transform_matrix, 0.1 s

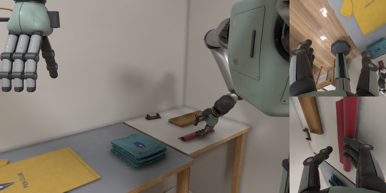R 119 -601 50, 42 -52 -74, -47 57 -67, 27, tips 0 -23 145, 23 22 147, 0 22 147, -23 22 147. L 604 125 439, 0 0 -100, 0 -100 0, 126, tips 0 76 145, 23 -74 147, 0 -74 147, -23 -74 147. Base. Camera 354 606 521, 5 -97 -24, -100 -5 0
right matrix: -0.775 -0.472 0.421 0.119 -0.632 0.571 -0.524 -0.601 0.007 -0.672 -0.740 0.050; gripper: 0.027; thumb: 0.000 -0.023 0.145; index: 0.023 0.022 0.147; middle: 0.000 0.022 0.147; ring: -0.023 0.022 0.147
left matrix: 1.000 0.000 -0.002 0.604 0.000 -1.000 0.002 0.125 -0.002 -0.002 -1.000 0.439; gripper: 0.126; thumb: 0.000 0.076 0.145; index: 0.023 -0.074 0.147; middle: 0.000 -0.074 0.147; ring: -0.023 -0.074 0.147
base: 0.000 0.000 0.000

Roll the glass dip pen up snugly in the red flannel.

right matrix: -0.775 -0.472 0.421 0.118 -0.632 0.571 -0.524 -0.602 0.007 -0.672 -0.741 0.044; ring: -0.023 0.021 0.146
left matrix: 1.000 0.000 -0.002 0.604 0.000 -1.000 0.001 0.125 -0.002 -0.001 -1.000 0.440
